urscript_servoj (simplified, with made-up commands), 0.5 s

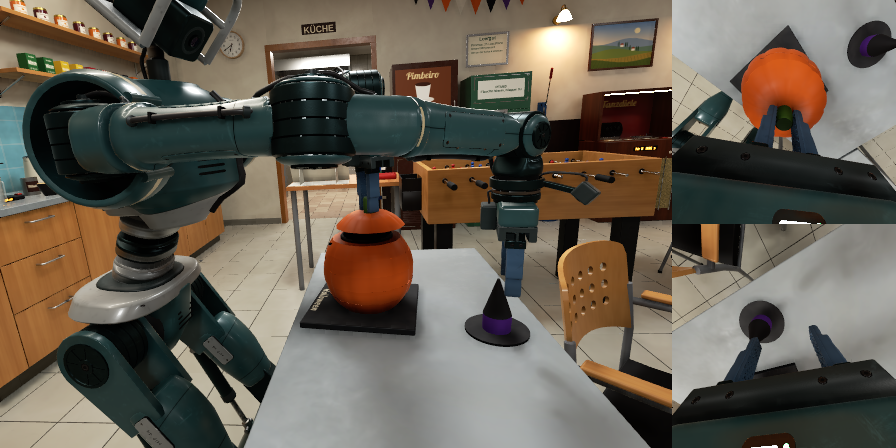R joints 91 18 -99 52 -83 84 -132, 610 -152 121, 0 2 -100, -25 -97 -1, 68. L joints 109 16 -99 100 -73 83 -68, 401 3 211, 0 0 -100, 50 -86 0, 21. Torso joints 361. Base. Camera 410 -699 350, -10 97 -24, 99 9 -6
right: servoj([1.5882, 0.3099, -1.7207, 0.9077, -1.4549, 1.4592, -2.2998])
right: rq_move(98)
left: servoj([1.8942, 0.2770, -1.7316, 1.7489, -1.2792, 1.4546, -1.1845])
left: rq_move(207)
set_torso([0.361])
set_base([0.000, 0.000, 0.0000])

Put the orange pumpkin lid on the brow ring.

right: servoj([1.5884, 0.3103, -1.7207, 0.9089, -1.4551, 1.4589, -2.2991])
left: servoj([1.8643, 0.2723, -1.7526, 1.7802, -1.3123, 1.4209, -1.1524])
left: rq_move(226)
